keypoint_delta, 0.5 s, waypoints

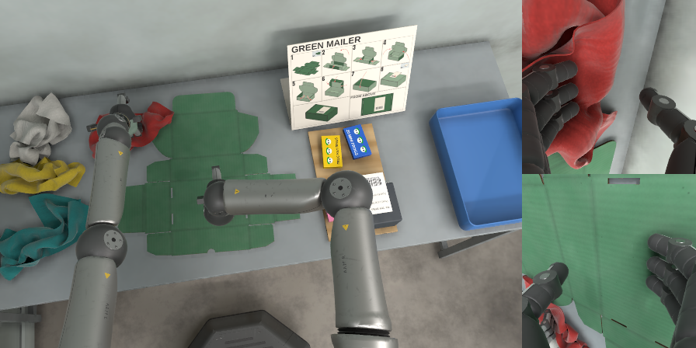R -114 1260 380, -9 86 50, 13 50 -85, 78, tips 0 -50 145, 23 45 147, 0 45 147, -23 46 147. L -392 1261 610, -10 81 58, -14 -59 80, 60, tips 0 40 145, 23 -38 147, 0 -38 146, -23 -38 147. Base. Camera 1302, 0 95 32, 100 0 0

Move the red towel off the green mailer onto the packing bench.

R524507468499494508503505490t500501500i500512499m500511499r500509499 L500508499499497503500502495t500500500i500499500m500498501r500489501 B500500500
